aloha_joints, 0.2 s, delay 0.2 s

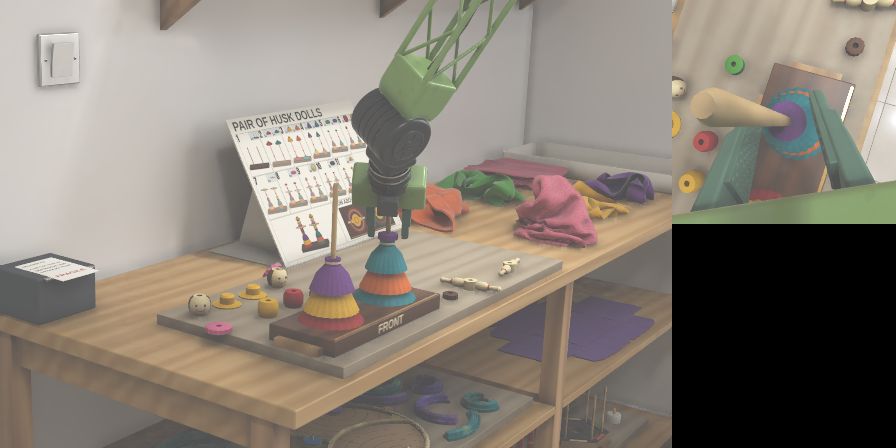R joints -8 59 89 -68 36 127, 1021 1 948, 31 -51 -80, -86 -51 -1, 42. Torso joints 816. Camera 95 1469 1389, 56 -80 -24, -81 -58 3
[-0.140, 1.032, 1.560, -1.194, 0.636, 2.208, 0.40, 0.816]

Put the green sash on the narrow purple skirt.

[-0.150, 1.004, 1.558, -1.141, 0.675, 2.172, 0.40, 0.816]
